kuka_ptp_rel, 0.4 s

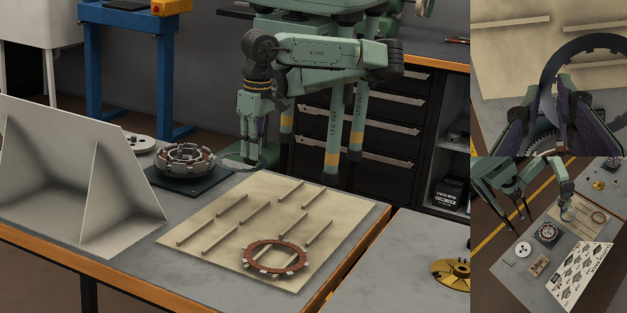R joints -81 111 73 114 65 96 -122, 615 134 110, 1 1 -100, 100 -10 1, 18. Torso joints 603. Base. Camera 1826 771 655, -80 -45 -38, -51 86 5

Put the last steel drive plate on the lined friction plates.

PTP_REL {A1 10.36, A2 0.32, A3 -3.32, A4 7.20, A5 -2.77, A6 -0.57, A7 -14.99}
GRIP(0.0)
SET_torso({t1 1.4})
